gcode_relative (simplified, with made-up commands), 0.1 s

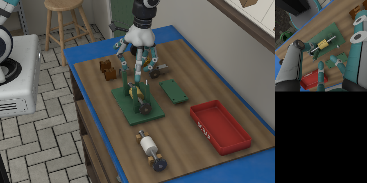R 468 217 178, -21 -4 -98, 95 22 -21, 57, tips 0 -37 147, 112 -36 129, 22 30 147, -22 29 146, -109 -35 133. Base. Camera 362 -1067 986, 7 81 -58, 99 -12 -6

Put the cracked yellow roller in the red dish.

G91 G1 X0.4 Y-0.8 Z-0.7 A0.0 B0.0 C0.0 S57.2
